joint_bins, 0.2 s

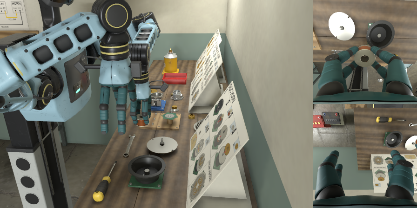R joints -11 108 42 109 -62 112 123, 359 -365 351, 0 0 -100, 0 100 0, 112, tips 19 -66 131, 19 66 131, -19 66 131, -19 -66 131. L joints 111 5 -97 99 -70 82 1, 351 -76 195, 0 0 -100, 0 -100 0, 26, tips 19 20 130, 19 -22 131, -19 -22 131, -19 21 131. Torso joints 705. Base. Camera 524 -948 644, -13 90 -41, 99 12 -3

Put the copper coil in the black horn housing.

129 128 129 129 129 128 130 255 128 128 128 128 128 128 128 128 128 128 128 128 128 129 128 130 128 128 129 26 128 128 128 128 128 128 128 128 128 128 128 128 128 138 97 128
